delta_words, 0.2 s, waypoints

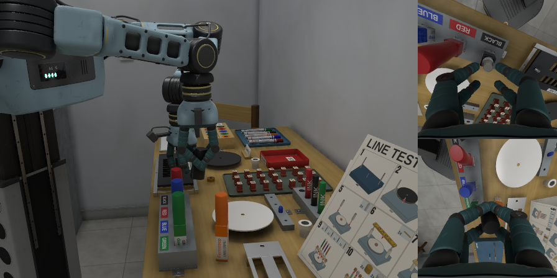R -27 273 746, 0 100 0, 100 0 6, 0, tips 19 0 127, 19 6 132, -19 5 132, -19 -1 127. L -77 368 919, 0 100 0, -44 0 90, 25, tips 19 21 131, 19 -21 132, -19 -21 132, -19 21 132. Base. Camera 487, -1 29 96, 100 2 0

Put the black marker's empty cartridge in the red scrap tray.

R right 0t499531473i500451441m500452439r500541453 L right 0 tipaway 0 close 10t500495500i500506500m500506500r500494500 B500500500
